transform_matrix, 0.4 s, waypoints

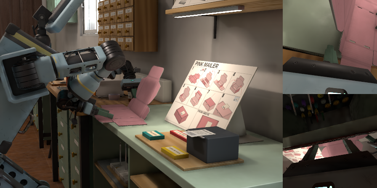R 420 -37 16, 93 0 -36, -1 100 -1, 80. L 620 190 39, 7 -66 -75, -99 -11 0, 0. Base. Camera 69 -1664 362, 30 94 -15, 95 -30 0
right matrix: -0.362 -0.005 0.932 0.420 -0.007 1.000 0.003 -0.037 -0.932 -0.006 -0.362 0.016; gripper: 0.080
left matrix: 0.078 -0.994 0.071 0.620 -0.747 -0.105 -0.656 0.190 0.660 -0.002 -0.751 0.039; gripper: 0.000
base: 0.000 0.000 0.000

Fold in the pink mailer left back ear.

right matrix: -0.405 -0.007 0.914 0.420 -0.007 1.000 0.004 -0.037 -0.914 -0.004 -0.405 0.004
left matrix: 0.087 -0.993 0.079 0.622 -0.740 -0.118 -0.663 0.187 0.667 -0.001 -0.745 0.034
